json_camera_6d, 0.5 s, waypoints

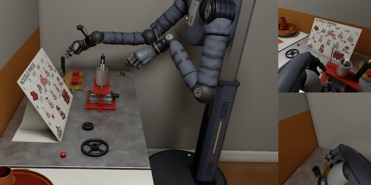R -414 -221 1755, -71 70 8, -33 -43 84, 20, tips 15 22 124, 16 71 125, 6 43 74, -10 40 65, -21 39 59. L -42 -144 1472, -59 45 67, 63 -27 73, 18, tips 15 -24 124, 15 -70 125, 6 -43 74, -10 -40 66, -22 -39 59. Base. Camera 738, 9 -90 -42
{"right": {"position": [-0.414, -0.221, 1.755], "rotation": [-0.621, -0.572, -0.536, -0.330, -0.430, 0.840], "gripper": 0.020, "thumb": [0.015, 0.022, 0.124], "index": [0.016, 0.071, 0.125], "middle": [0.006, 0.043, 0.074], "ring": [-0.010, 0.040, 0.065], "little": [-0.021, 0.039, 0.059]}, "left": {"position": [-0.042, -0.144, 1.472], "rotation": [-0.508, -0.852, 0.125, 0.630, -0.268, 0.729], "gripper": 0.018, "thumb": [0.015, -0.024, 0.124], "index": [0.015, -0.070, 0.125], "middle": [0.006, -0.043, 0.074], "ring": [-0.010, -0.040, 0.066], "little": [-0.022, -0.039, 0.059]}, "base": [0.000, 0.000, 0.000]}

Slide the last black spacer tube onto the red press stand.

{"right": {"position": [-0.436, -0.199, 1.756], "rotation": [-0.618, -0.569, -0.542, -0.338, -0.430, 0.837], "gripper": 0.021, "thumb": [0.015, 0.021, 0.125], "index": [0.015, 0.071, 0.125], "middle": [0.006, 0.043, 0.074], "ring": [-0.010, 0.041, 0.065], "little": [-0.021, 0.039, 0.060]}, "left": {"position": [-0.042, -0.144, 1.472], "rotation": [-0.508, -0.852, 0.125, 0.630, -0.268, 0.729], "gripper": 0.018, "thumb": [0.016, -0.024, 0.124], "index": [0.015, -0.070, 0.125], "middle": [0.006, -0.043, 0.074], "ring": [-0.010, -0.041, 0.065], "little": [-0.021, -0.039, 0.059]}, "base": [0.000, 0.000, 0.000]}
